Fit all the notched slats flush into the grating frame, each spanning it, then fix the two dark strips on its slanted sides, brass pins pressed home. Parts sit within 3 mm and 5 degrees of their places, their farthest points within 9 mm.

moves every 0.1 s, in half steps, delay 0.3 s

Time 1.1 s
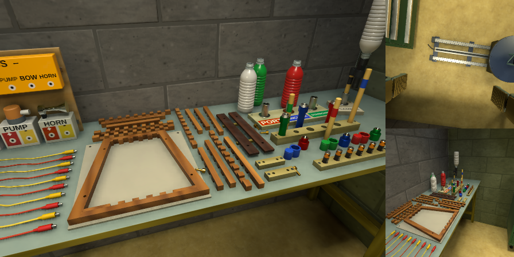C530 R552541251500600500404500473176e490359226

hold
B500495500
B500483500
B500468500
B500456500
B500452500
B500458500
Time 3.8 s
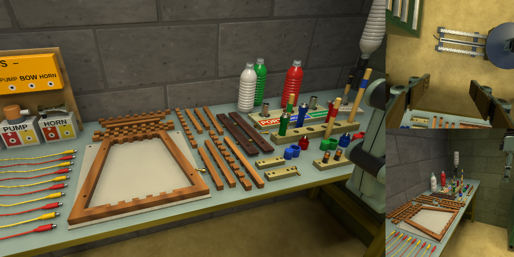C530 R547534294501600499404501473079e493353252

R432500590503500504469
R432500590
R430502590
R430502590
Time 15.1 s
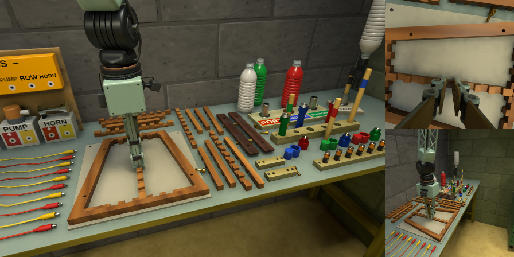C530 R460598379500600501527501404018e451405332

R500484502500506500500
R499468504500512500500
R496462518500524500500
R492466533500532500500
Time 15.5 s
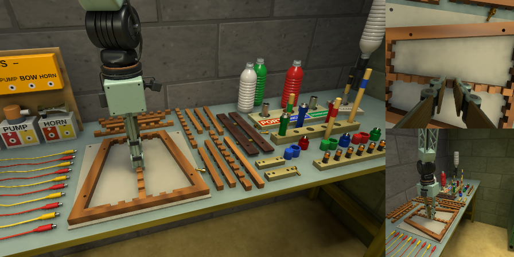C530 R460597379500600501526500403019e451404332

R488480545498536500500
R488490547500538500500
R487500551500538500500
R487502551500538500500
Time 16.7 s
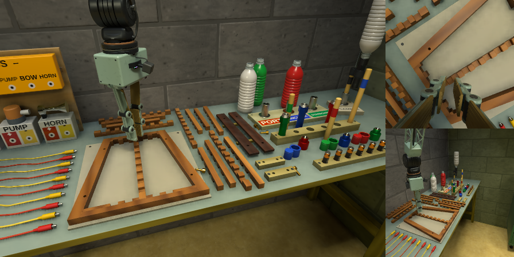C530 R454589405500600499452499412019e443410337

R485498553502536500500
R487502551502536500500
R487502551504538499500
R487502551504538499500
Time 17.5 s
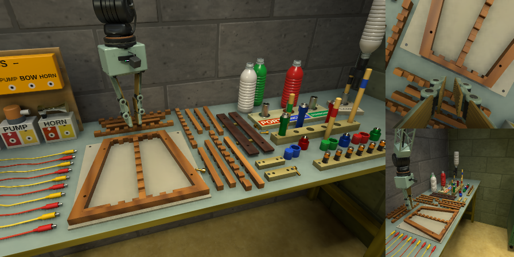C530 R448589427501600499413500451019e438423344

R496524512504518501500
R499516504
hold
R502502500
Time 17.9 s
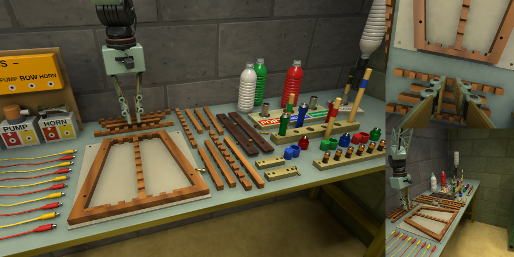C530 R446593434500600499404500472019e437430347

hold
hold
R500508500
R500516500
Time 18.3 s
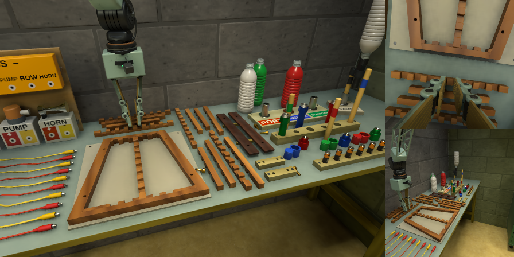C530 R446595434500600500404500473019e438431347

R500520500
R500516500
R500510500
hold
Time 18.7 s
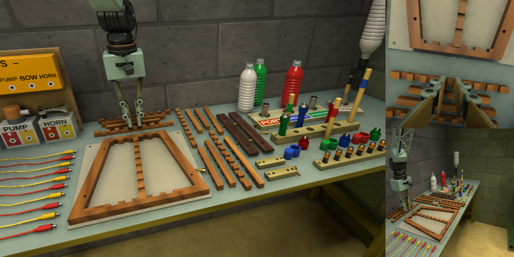C530 R446597434500600500404500473019e438432348

hold
R498500498500500500481
hold
R500500500
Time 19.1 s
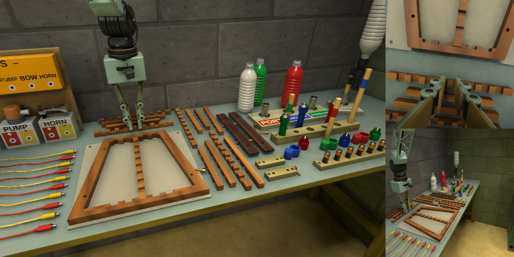C530 R446599434500600500404500473019e438433348

hold
hold
hold
hold
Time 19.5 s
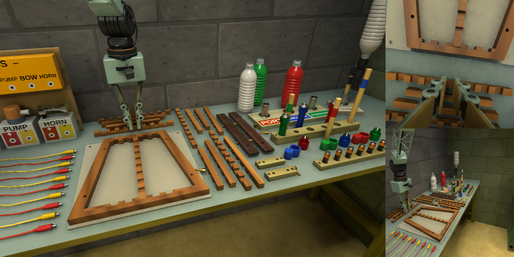C530 R446599434500600500404500473014e438433348

hold
R500482500
R500462500500502500500
R503448494498512500500
R506450487498522502500
R509464475496530501500
R515474464498536502500
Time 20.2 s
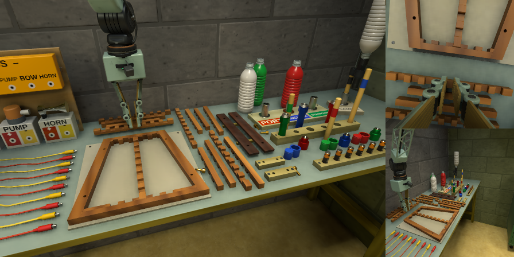C530 R446594434500600501403500474014e438428346

R518488456496536501500
R520494454496536501500
R520498454496536501500
R520500452496536499500
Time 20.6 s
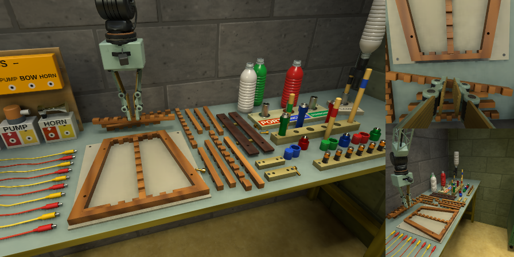C530 R448587428499600500400499498014e440420342

R520500452496536499500
R520498454496536501500
R520500452496536501500
R520500452498538502500
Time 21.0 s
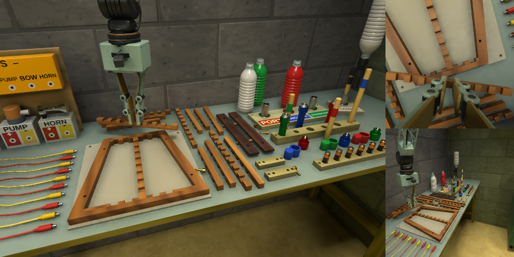C530 R453587418499600499403499524014e444415339

R520498452498538500500
R520498452496536501500
R520500454496534501500
R520500454496536501500
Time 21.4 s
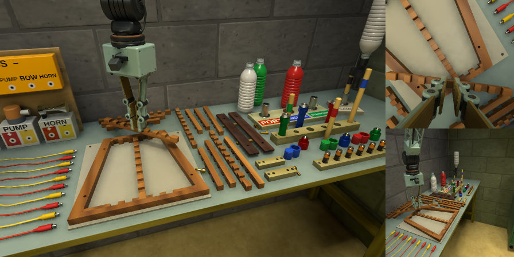C530 R457587408497600499414498550014e448409336

R520498454496536501500
R520500452496536501500
R520500452496536499500
R520500452496536499500
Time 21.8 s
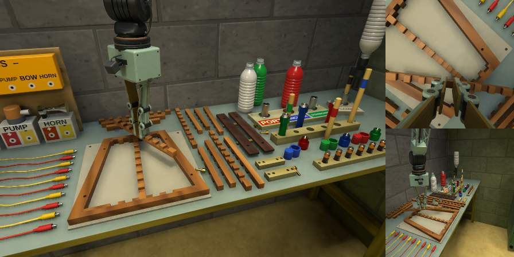C530 R461586398496600498430498572014e452405332

R520504454498536500500
R518510456498536502500
R512518467496532501500
R509522479496526501500
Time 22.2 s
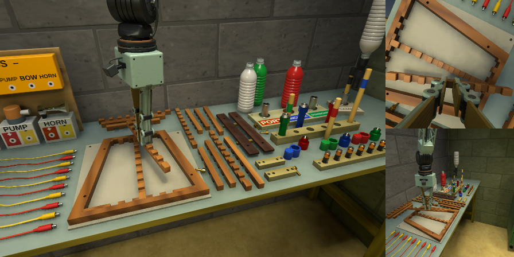C530 R466586388495600498452499588014e456401329

R503524490496516499500
R502516496
R500506500
hold
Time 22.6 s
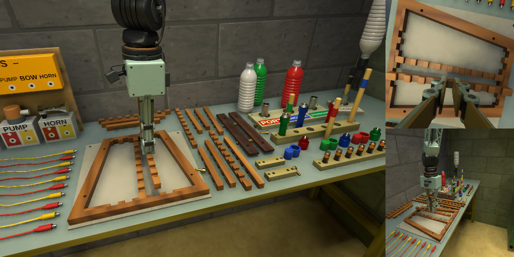C530 R468591382493600498472500596014e459403329

hold
hold
R500500500
R500504500
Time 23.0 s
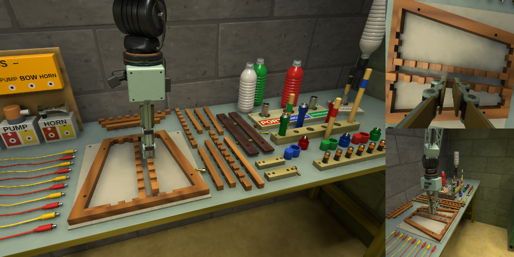C530 R468592382494600498473501596014e459404330

R500510500
R500510498
R501506496
R503502494500500502500
R506502499
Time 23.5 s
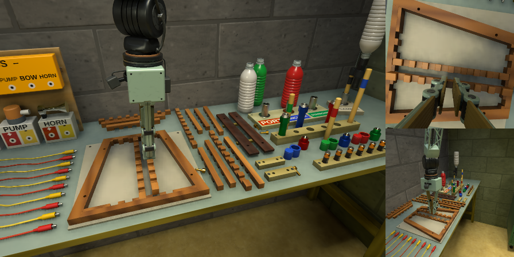C530 R468593382494600498473501596014e459404330

R506504501500500498500
R502508502501500494500
R498512502503500490500
R496516499503500492500
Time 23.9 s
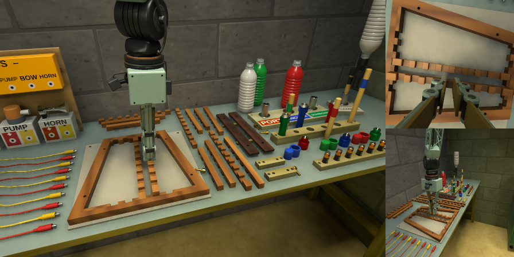C530 R469594381493600498473500596014e460405330

R498514500501500494500
R498516500499500496500
R500518502
R500518500
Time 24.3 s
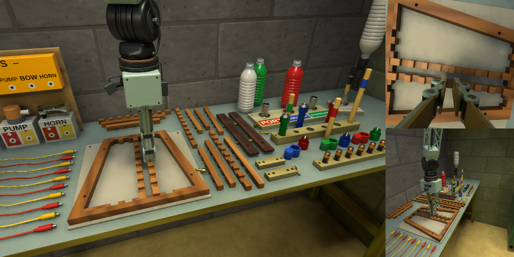C530 R468595381499600501473499596014e457405331

R500516500
R500518500
R500518500
R500516500
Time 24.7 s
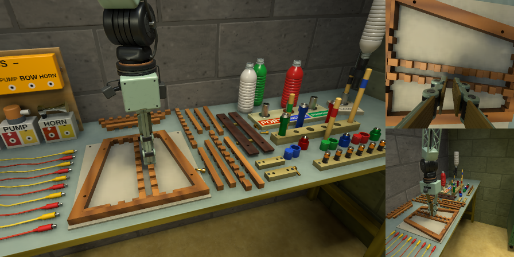C530 R468597381500600500473500596014e456406332

hold
hold
R500508500
R500502500500500500510
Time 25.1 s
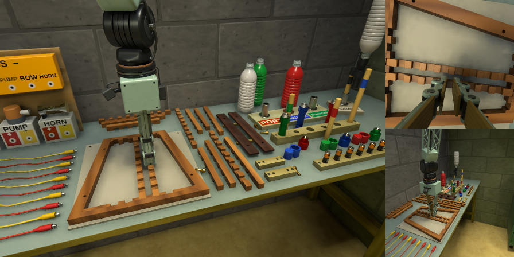C530 R468598381500600500473500596014e456407332

R500500500500500500505
hold
hold
R500498500
R502482500
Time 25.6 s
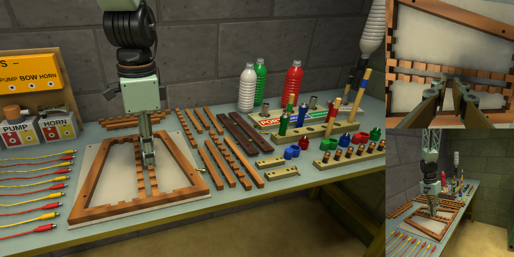C530 R468598381500600500473500596019e456407332

R510464501
R542458505
R575466512
R599482515
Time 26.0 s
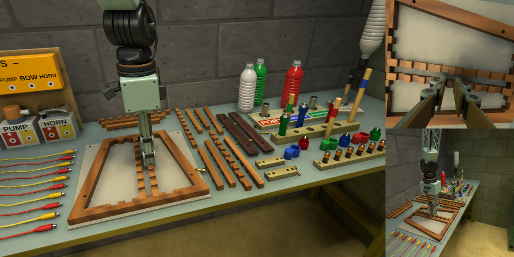C530 R468595381500600500473500596019e456404330

R605494515
R607502516
R607502516
R607500516
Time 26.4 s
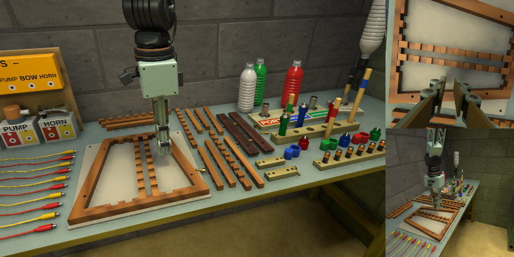C530 R484589384500600500473500596019e468404327

R605502515
R601504515
R591508514
R565518510
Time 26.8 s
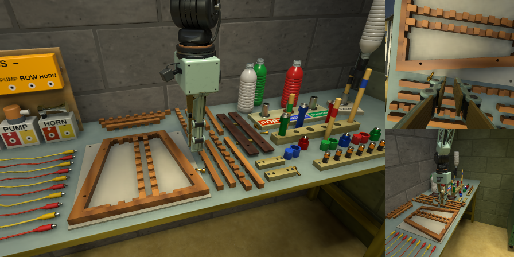C530 R507589387499600499473500596019e482409325

R539526507
R516526502
R504518502
R498506500
